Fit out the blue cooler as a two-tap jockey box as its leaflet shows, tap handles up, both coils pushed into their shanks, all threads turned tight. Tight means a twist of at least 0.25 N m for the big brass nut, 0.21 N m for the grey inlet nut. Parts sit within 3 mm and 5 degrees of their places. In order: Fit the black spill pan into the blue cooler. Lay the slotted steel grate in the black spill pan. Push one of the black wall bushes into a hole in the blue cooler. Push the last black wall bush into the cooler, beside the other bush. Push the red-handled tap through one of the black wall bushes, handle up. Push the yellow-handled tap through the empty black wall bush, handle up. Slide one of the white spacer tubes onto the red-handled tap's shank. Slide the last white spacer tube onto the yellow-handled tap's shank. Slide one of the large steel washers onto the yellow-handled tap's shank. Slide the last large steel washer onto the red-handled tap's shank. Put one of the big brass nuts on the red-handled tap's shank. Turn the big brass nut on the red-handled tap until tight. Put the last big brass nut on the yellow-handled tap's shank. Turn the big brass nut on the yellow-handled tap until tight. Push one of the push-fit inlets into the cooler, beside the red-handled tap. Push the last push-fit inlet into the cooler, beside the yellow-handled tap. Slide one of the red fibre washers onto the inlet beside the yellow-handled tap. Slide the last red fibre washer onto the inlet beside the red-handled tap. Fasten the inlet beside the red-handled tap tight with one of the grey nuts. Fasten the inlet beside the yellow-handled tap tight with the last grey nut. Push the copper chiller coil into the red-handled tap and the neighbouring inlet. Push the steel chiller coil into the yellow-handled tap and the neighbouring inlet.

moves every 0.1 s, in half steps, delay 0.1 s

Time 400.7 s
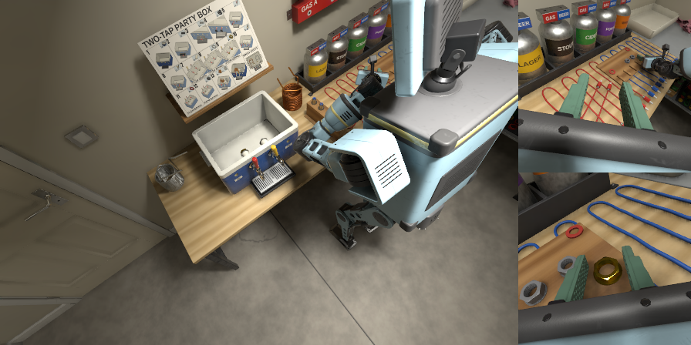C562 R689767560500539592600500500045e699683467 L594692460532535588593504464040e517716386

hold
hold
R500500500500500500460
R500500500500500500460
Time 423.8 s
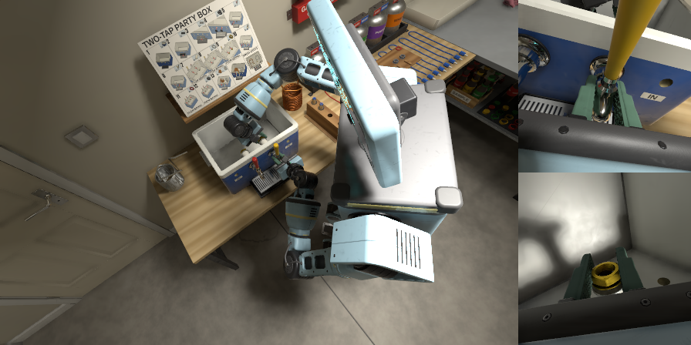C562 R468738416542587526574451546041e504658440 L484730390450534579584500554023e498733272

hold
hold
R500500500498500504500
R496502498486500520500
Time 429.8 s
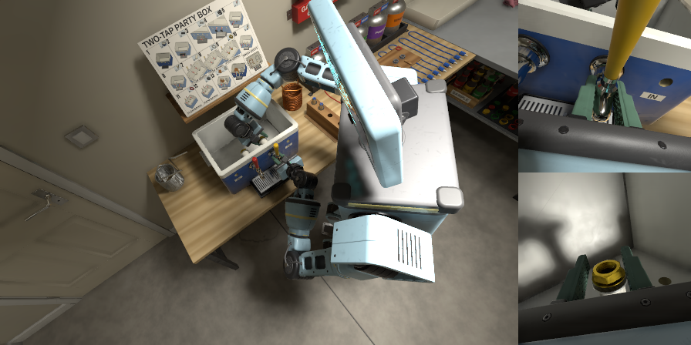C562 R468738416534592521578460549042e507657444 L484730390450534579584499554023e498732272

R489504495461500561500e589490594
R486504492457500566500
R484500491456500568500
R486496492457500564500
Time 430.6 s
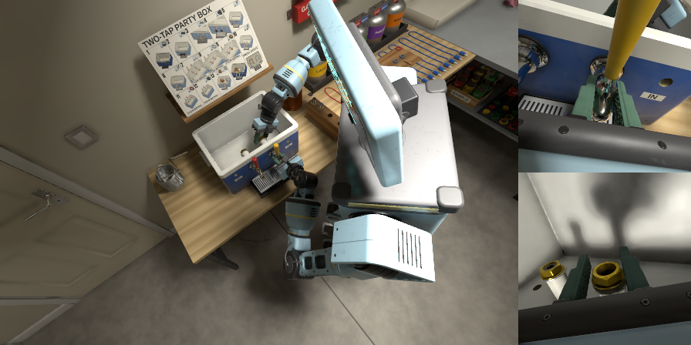C562 R463738413458587473574549546031e543663471 L484730390449534579584500554023e498733272

hold
R502502501507500490500
R505504502519500469500
R508506506531500451500e412464457
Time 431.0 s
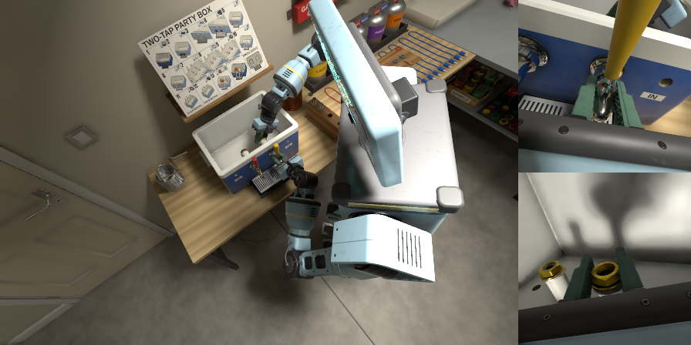C562 R464738413467592479578539549030e539662469 L484730390449534579584500554023e498733273

R512504508539502439500e390460437
R514502508544502432500e383468418
R514500508545502430500
R515496507543502434500
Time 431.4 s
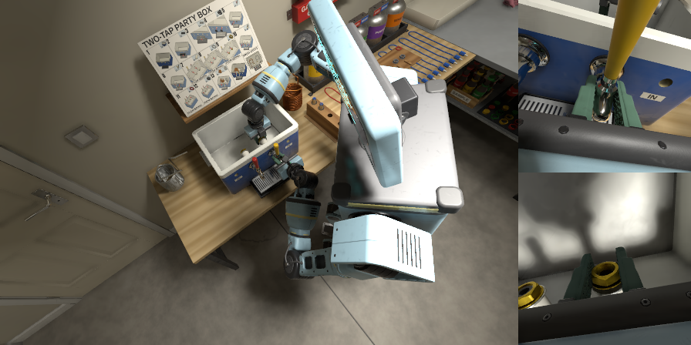C562 R467739415520597512582477552030e516655454 L484730390449534579584499554023e498733273

R513494506537502442500
R507494503526500457500
R504496500514500480500
R503498499504500495512
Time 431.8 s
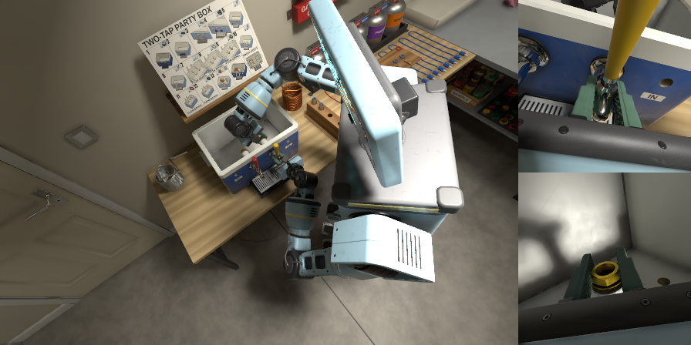C562 R468738416542587526573450546030e504658440 L484730390449534579584499554023e498733273

R501498498
hold
hold
R498502499493500510500
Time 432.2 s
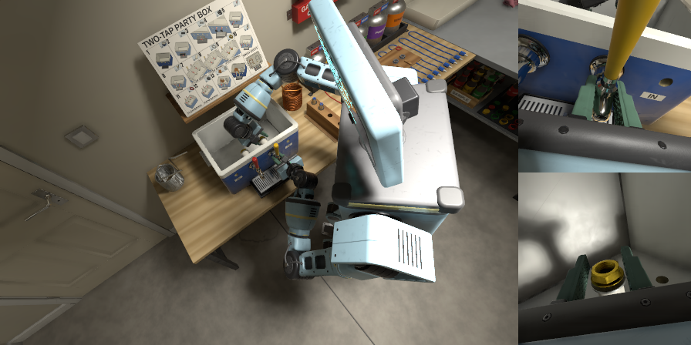C562 R468738416542587526573450546042e504658439 L484730390450534579584500554023e498732272

R495504498480500530500
R490504498469502549500e566482581
R487504494461502561500e589488594
R486504492457500566500e604506594
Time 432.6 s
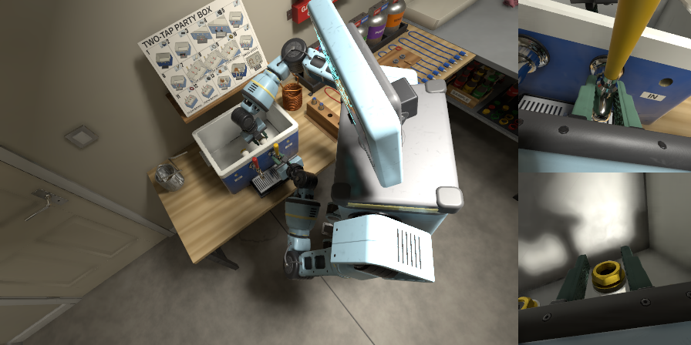C562 R466739415506600503585493553042e516655454 L484730390450534579584500554023e498733272

R484498491456500568500
R488498492460500563500
R490494493463500558500
R494496495472500542460
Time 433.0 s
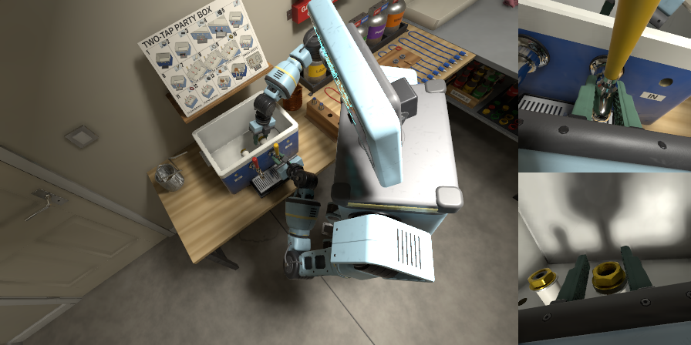C562 R464738413466592478578540548042e539661469 L484730390449534579584500554023e498733273

R496498498486500520460
R498500499498500505460
hold
hold
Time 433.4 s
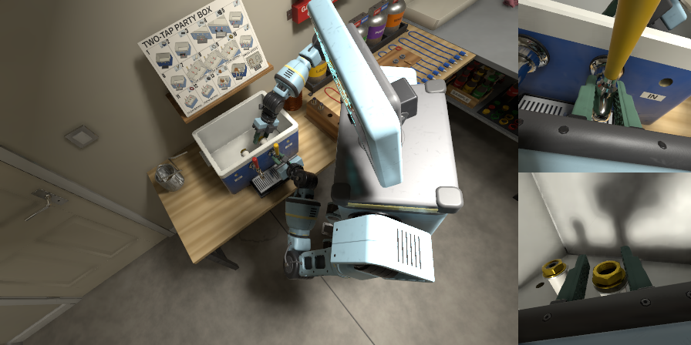C562 R463738413458587473574550546035e543663471 L484730390450534579584499554023e498733273

R500502500500500500465
hold
hold
R502502501508500488500
R505504504519500467500
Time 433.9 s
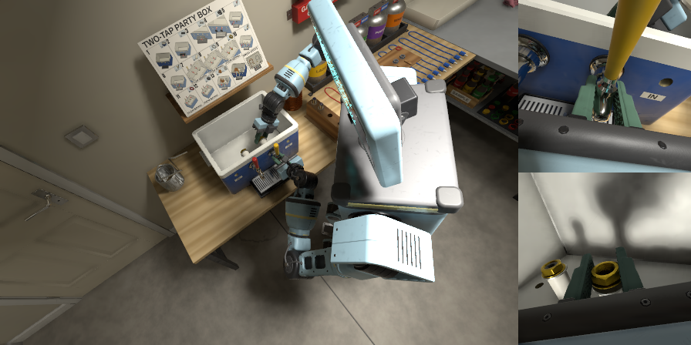C562 R463738413459587474574549546030e542662471 L484730390449534579584500554023e498733273

R508506506531500451500
R512504508539500439500e393462436
R513502510543500434500e385466419
R514498508544500432500e387480406
